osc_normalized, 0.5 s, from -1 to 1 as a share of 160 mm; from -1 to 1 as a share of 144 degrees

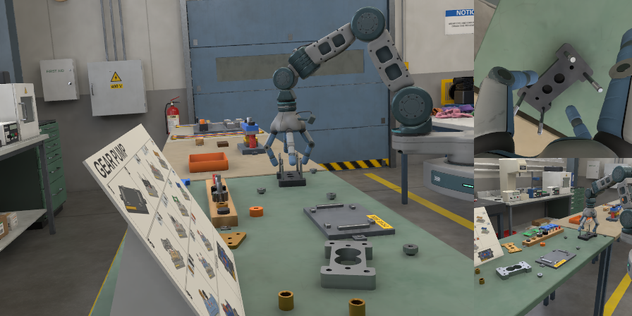R 467 -345 920, -1 0 -100, 93 -37 -1, 73, tips 0 -46 158, 125 0 138, 0 46 157, -125 0 138. Base. Camera 1122 1009 1177, -33 -93 -16, -94 34 -6

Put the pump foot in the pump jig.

[-0.002, -0.001, -0.282, 0.000, 0.000, 0.000, 0.09, 0.000, 0.000, 0.000, 0.000, 0.000, 0.000, 0.000, 0.000, 0.000, 0.000, 0.000, 0.000, 0.000, 0.000, 0.000]
